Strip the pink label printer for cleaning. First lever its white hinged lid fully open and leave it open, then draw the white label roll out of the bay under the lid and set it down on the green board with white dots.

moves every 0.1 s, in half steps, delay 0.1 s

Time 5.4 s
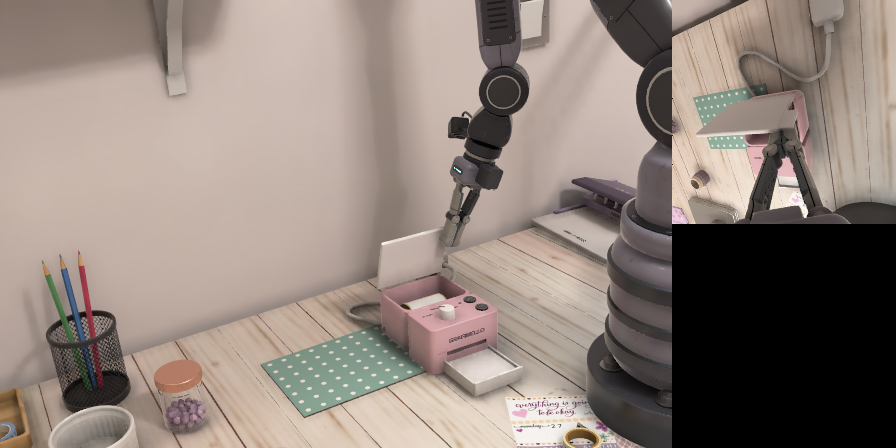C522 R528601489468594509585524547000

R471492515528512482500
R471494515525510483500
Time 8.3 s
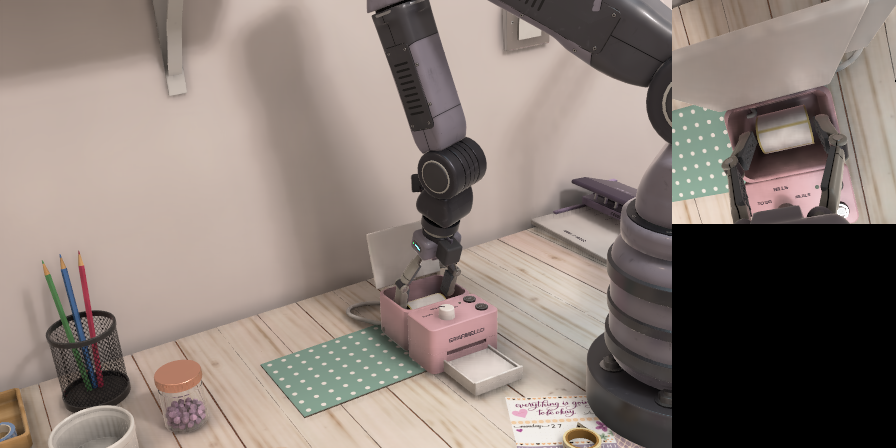C522 R519620481483594530590503544059

R500518500
hold
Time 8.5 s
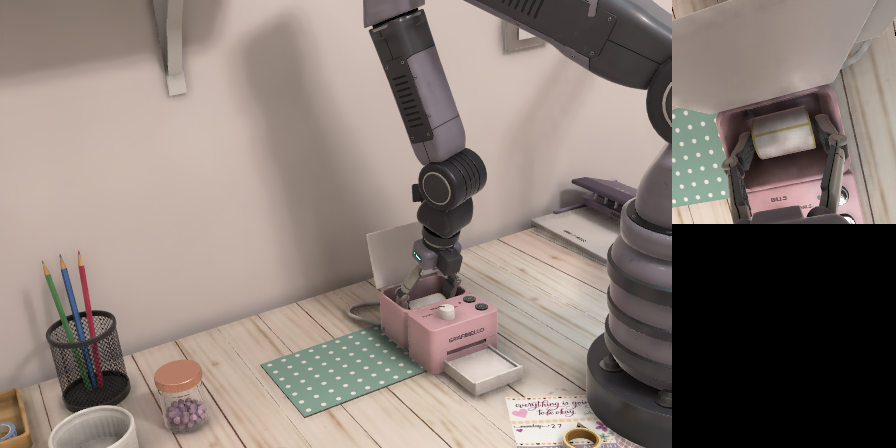C522 R519622481483594530590503544059

R500502500
hold
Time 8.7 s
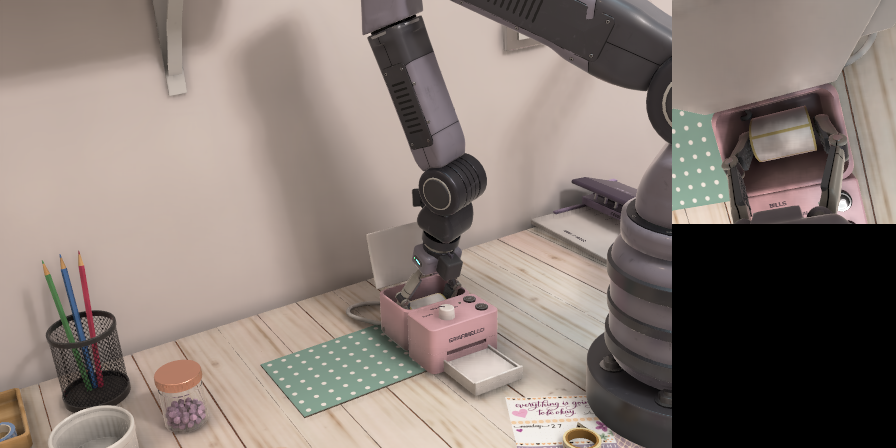C522 R519623481482594530590503544059

hold
R500500500500500500485
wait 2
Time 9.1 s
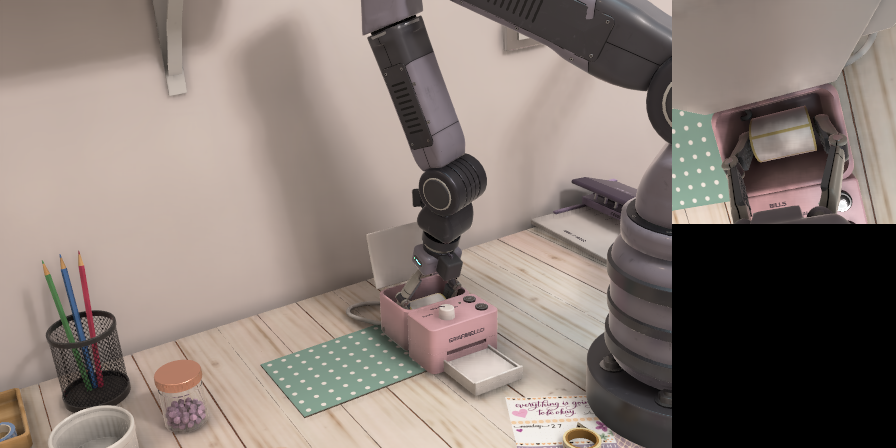C522 R519623481482594530590503544057

hold
hold
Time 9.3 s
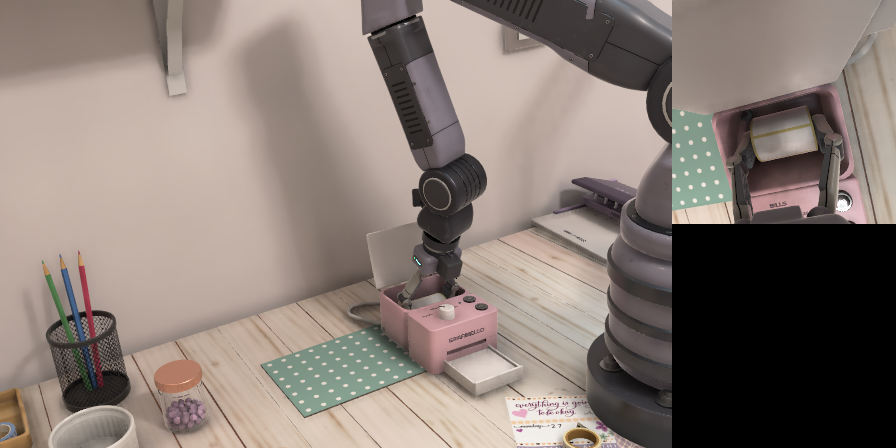C522 R519623481482594530590503544053

hold
R500494500
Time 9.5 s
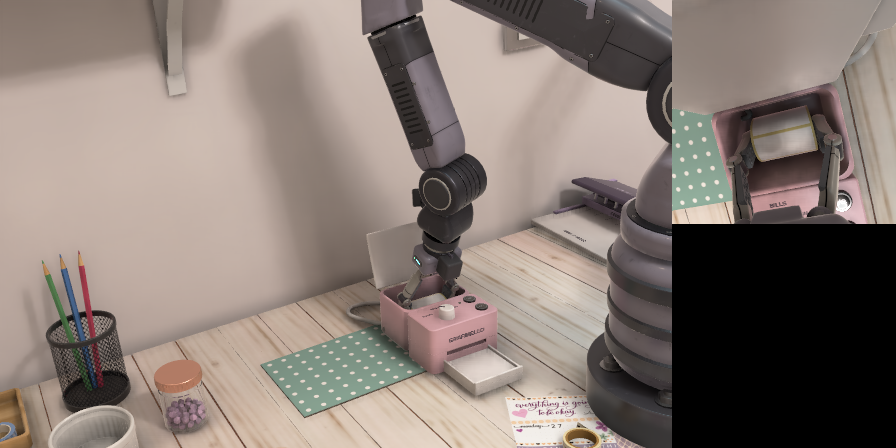C522 R519623481482594530590503544053

R500482500
R500466500
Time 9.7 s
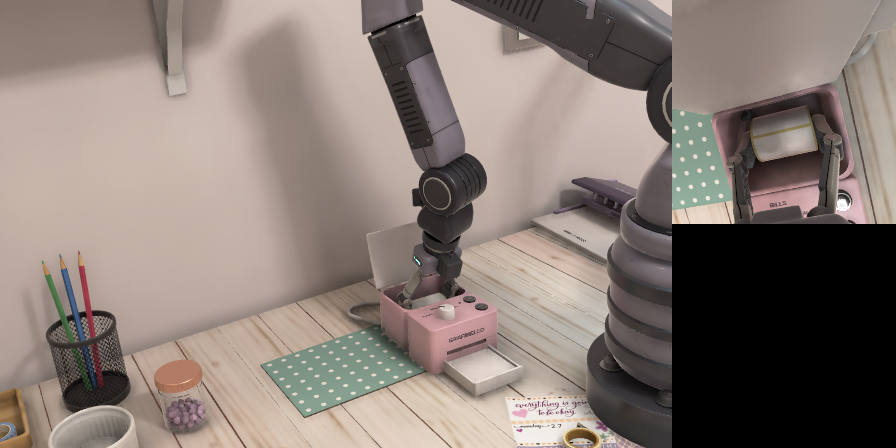C522 R519622481483594530590503544053

R502450501
R500442500
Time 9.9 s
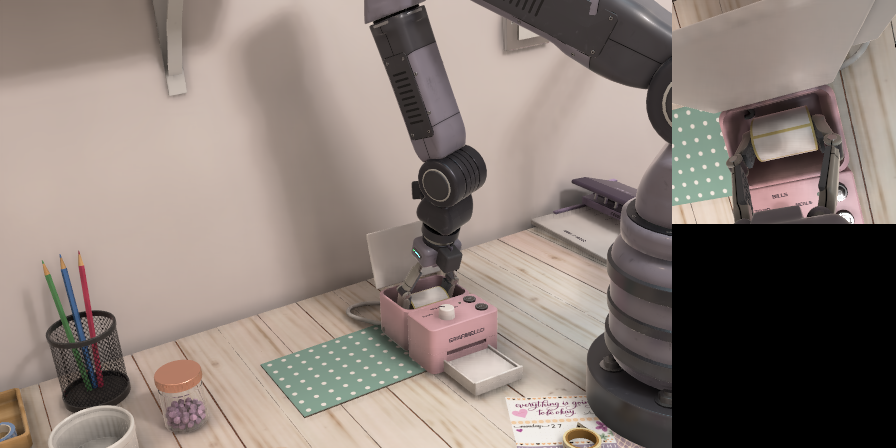C522 R519618481483594530590503544053

R498440499
R495448497
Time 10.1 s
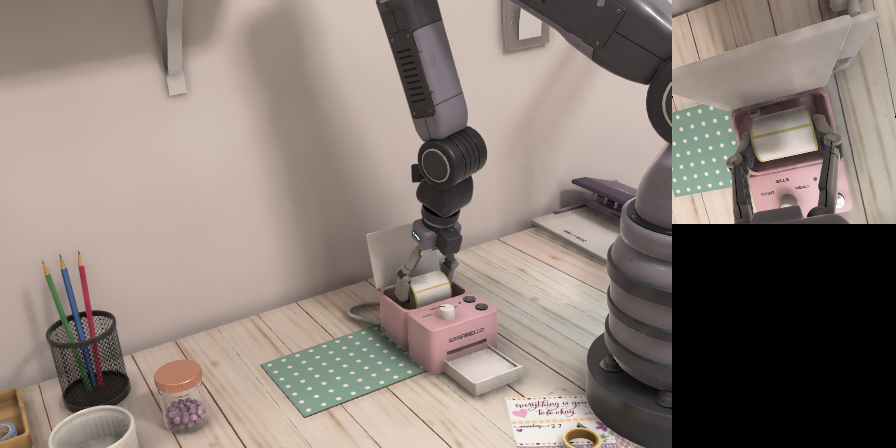C522 R519611481482594530590503544053

R492464494
R494478495
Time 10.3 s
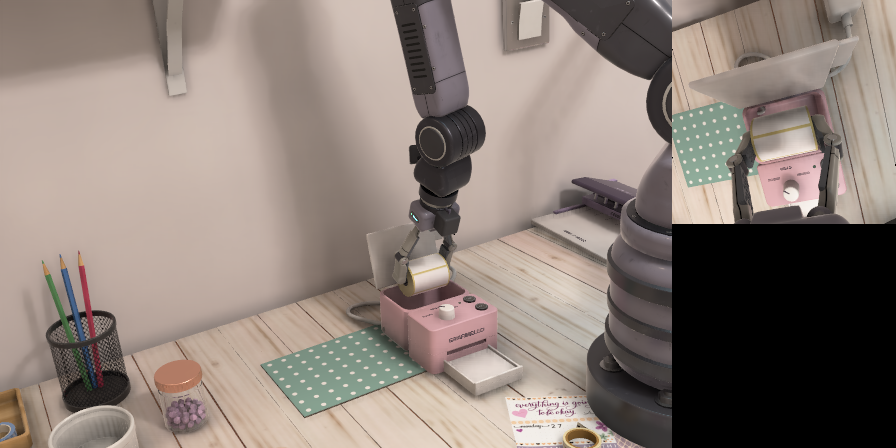C522 R518606480483594530590503544053

R497492497
hold
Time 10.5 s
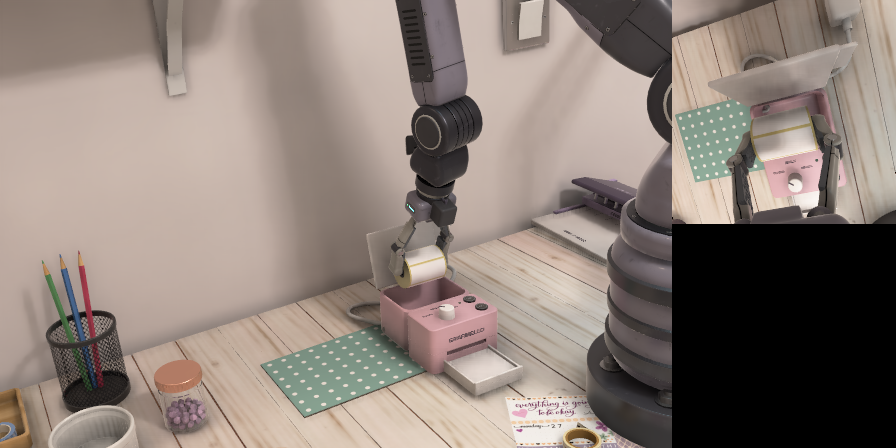C522 R518604480483594530590503544053

hold
hold
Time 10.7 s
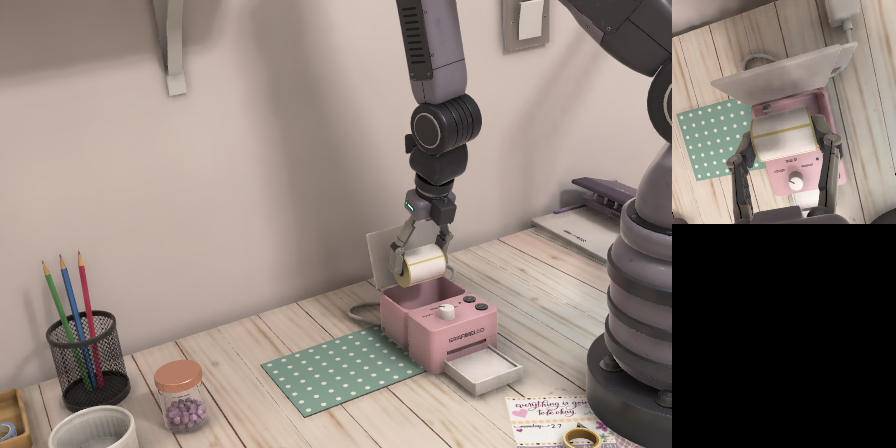C522 R518604480483594530590503544053

R484498491502498501500
R465498480505494503500
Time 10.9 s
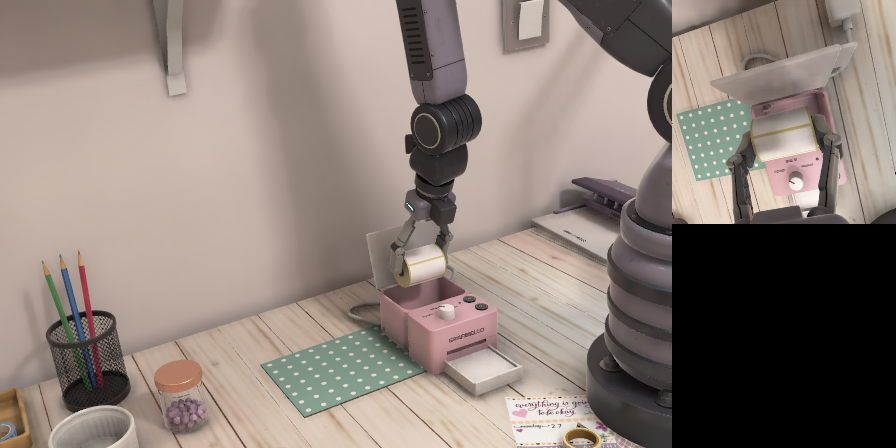C522 R516604479482594530589503545053

R445498466512488508500
R431502458518482513500
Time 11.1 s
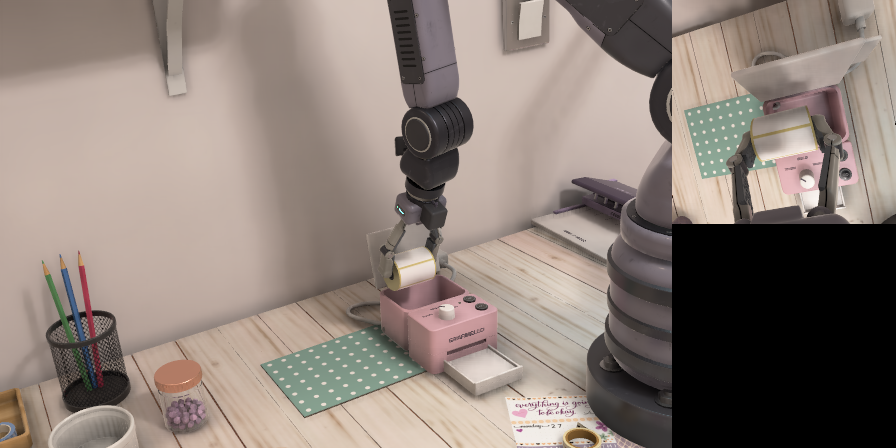C522 R511604476479592533588503548053

R427508453520480514500
R426518451523480513500
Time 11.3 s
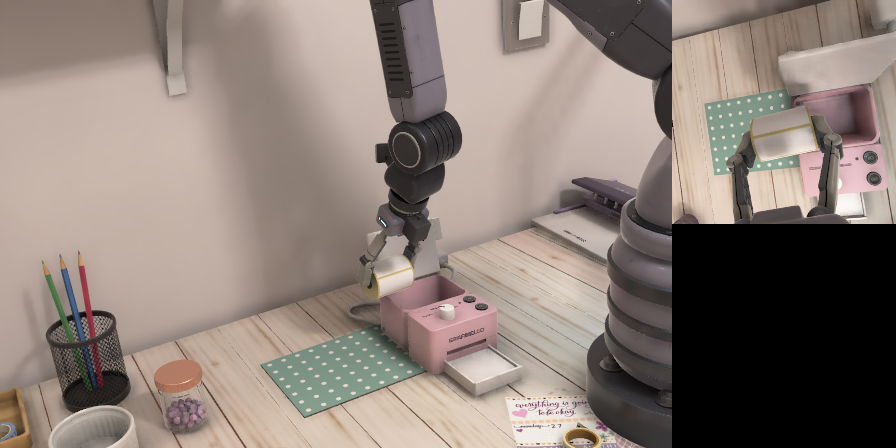C522 R503605471472588538584503555053

R434538457523478513500
R447556467521478512500
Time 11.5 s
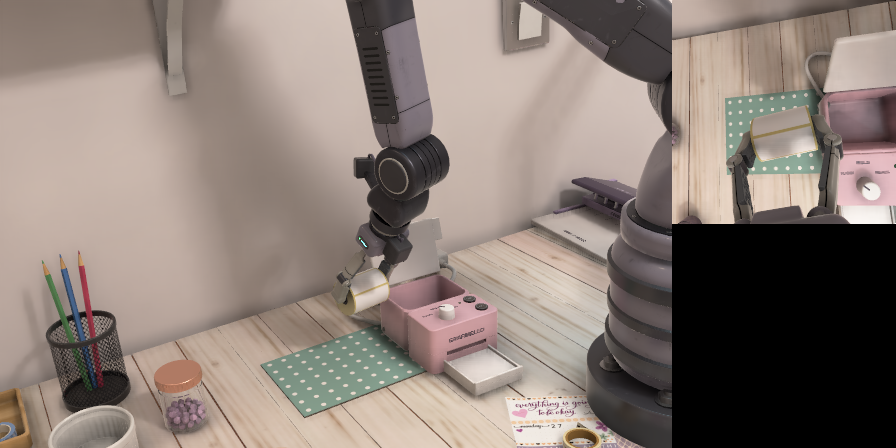C522 R496609466465583543579501561053

R468562479516486509500
R485560489508492506500
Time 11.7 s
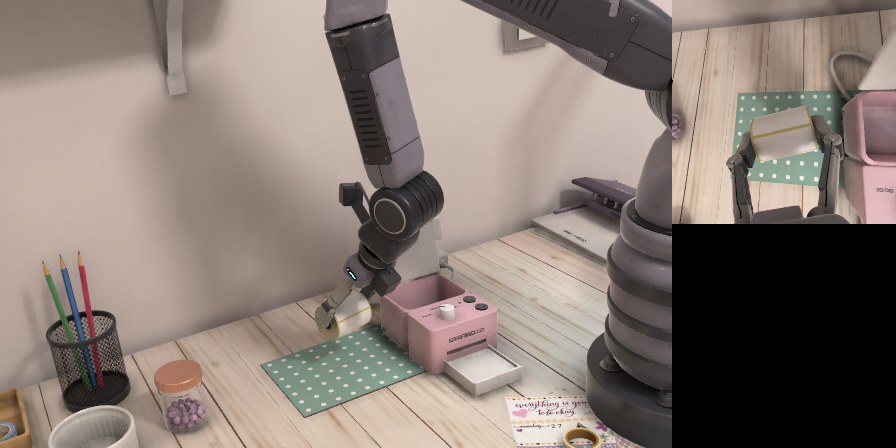C522 R492615464459579546575500566053

R495548496
R498534499
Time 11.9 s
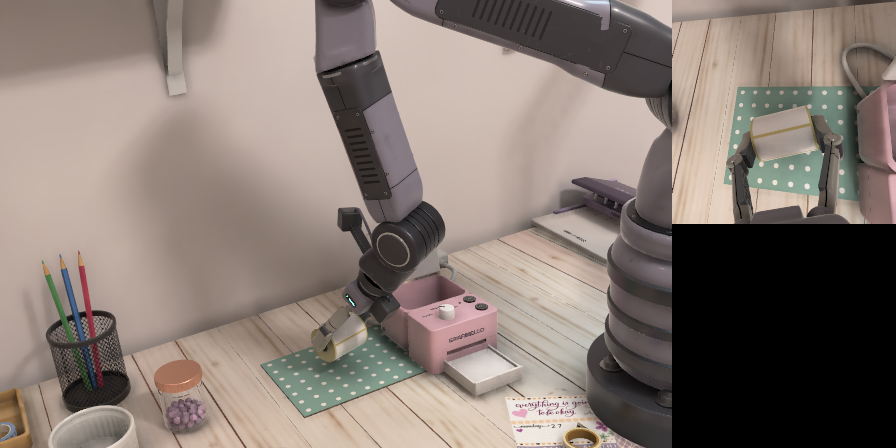C522 R491621463458578546574500567053

R500522500
R500512500
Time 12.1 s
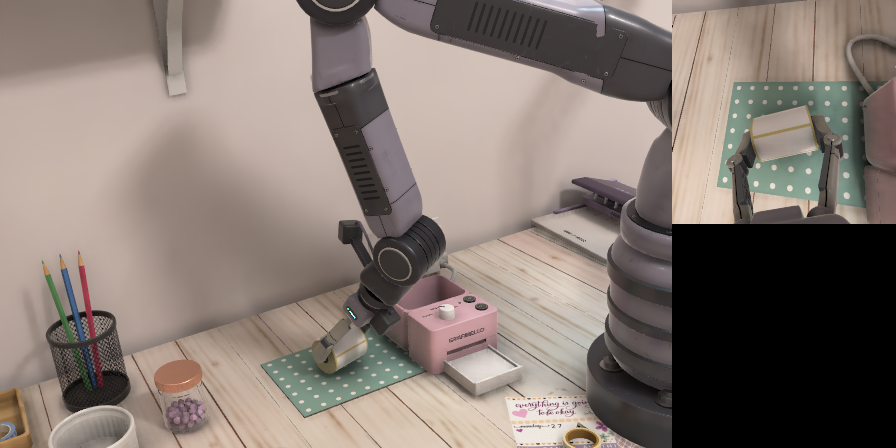C522 R491623463458578546574500567053

R500506500
hold
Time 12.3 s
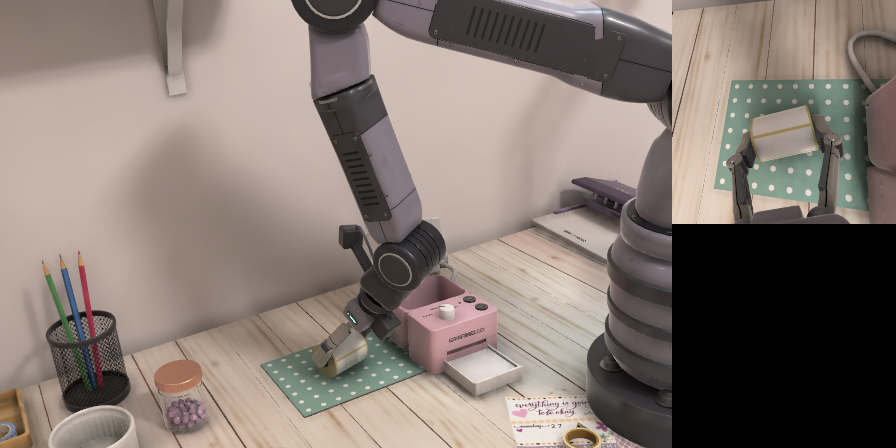C522 R491624463458578546574500567053

hold
R500502500500500500523
hold
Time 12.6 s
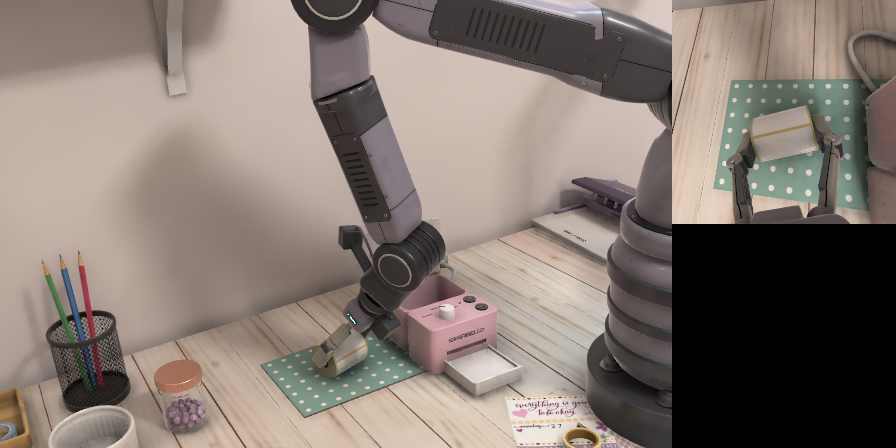C522 R491624463458578546574500567053

hold
hold
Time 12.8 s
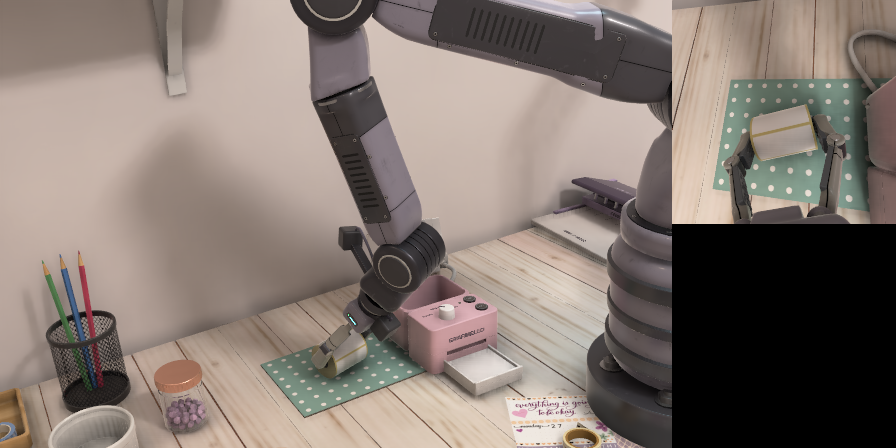C522 R491624463458578546574500567064

hold
hold
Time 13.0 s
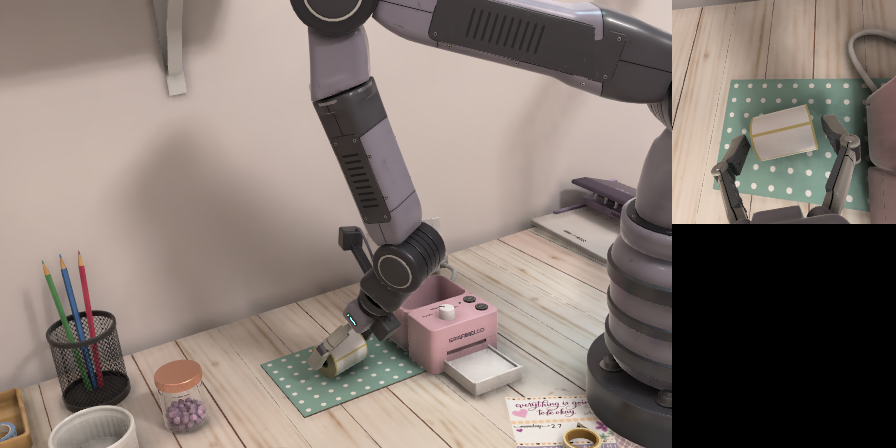C522 R491624463458578546574500567076

R501490498
R503474497
